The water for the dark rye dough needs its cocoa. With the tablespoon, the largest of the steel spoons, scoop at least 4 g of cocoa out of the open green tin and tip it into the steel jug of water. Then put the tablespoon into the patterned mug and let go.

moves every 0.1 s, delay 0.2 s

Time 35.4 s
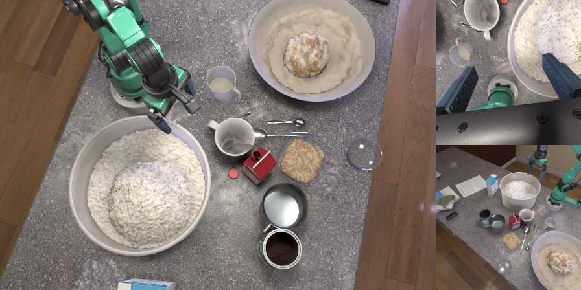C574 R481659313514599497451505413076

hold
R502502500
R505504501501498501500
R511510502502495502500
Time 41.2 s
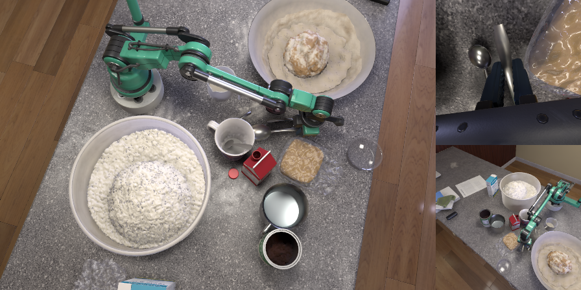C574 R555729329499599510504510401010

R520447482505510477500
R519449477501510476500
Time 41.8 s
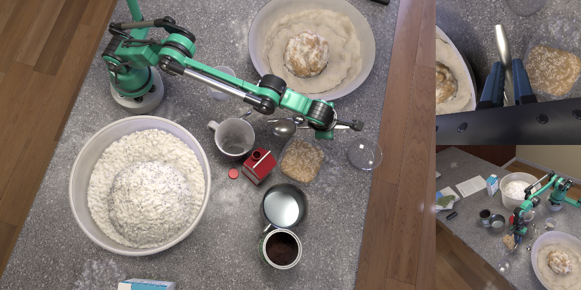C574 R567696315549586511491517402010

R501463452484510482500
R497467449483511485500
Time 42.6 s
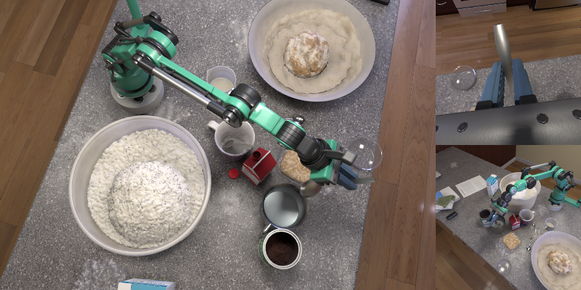C574 R562673273573555460465480408010

R478504459493507502500
R481505468495506502500
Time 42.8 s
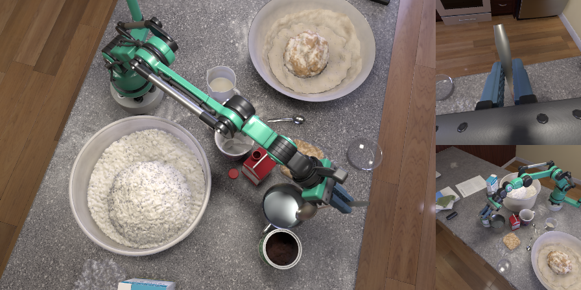C574 R559673265572552453460476412010

R487504478
R493503488499502501500
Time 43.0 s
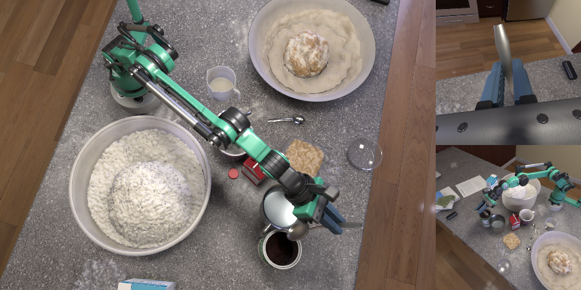C574 R554674255568550447456470415010

R497502495
hold
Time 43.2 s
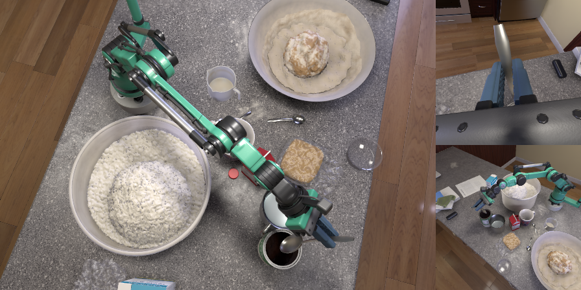C574 R552675252567550445455469416010

hold
hold
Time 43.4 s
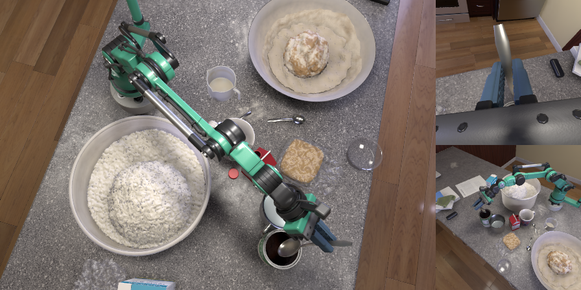C574 R552675252566551445455469417010

R500504501500499500500
R500510501501498500500
R499518500502496499500
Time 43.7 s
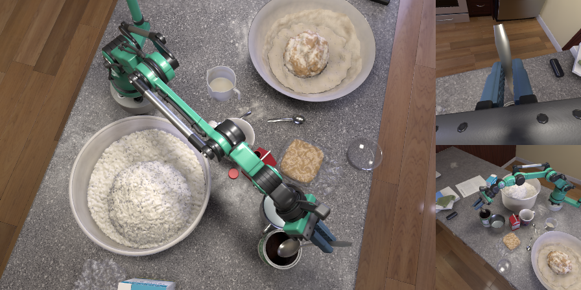C574 R552675252567550445455469416010

R499524500503494498500
R498526500504493497500
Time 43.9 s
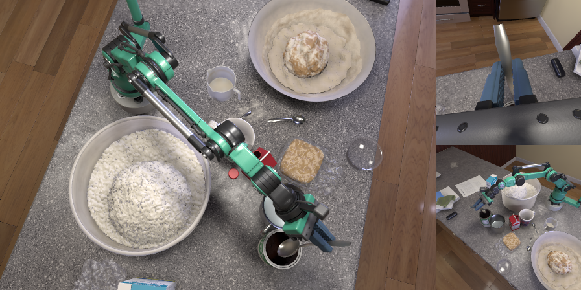C574 R552677252568551447456470415010

R497525500504492496500
R495522500505491492500
